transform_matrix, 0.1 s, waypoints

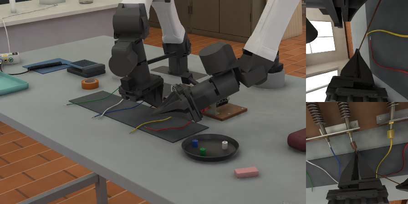R 370 -106 840, -18 5 -98, 9 100 4, 5. L 483 -16 870, 75 -54 -37, -24 30 -92, 0. Camera 1302 758 1293, -68 -65 -33, -68 73 -4
right matrix: -0.979 0.089 -0.184 0.370 0.081 0.995 0.051 -0.106 0.187 0.036 -0.982 0.840; gripper: 0.005
left matrix: -0.615 -0.238 0.752 0.483 -0.782 0.303 -0.544 -0.016 -0.098 -0.923 -0.372 0.870; gripper: 0.000

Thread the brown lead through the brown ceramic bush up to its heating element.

right matrix: -0.979 0.088 -0.182 0.370 0.079 0.995 0.053 -0.106 0.185 0.037 -0.982 0.840; gripper: 0.004
left matrix: -0.617 -0.236 0.751 0.482 -0.780 0.305 -0.546 -0.015 -0.100 -0.923 -0.372 0.869
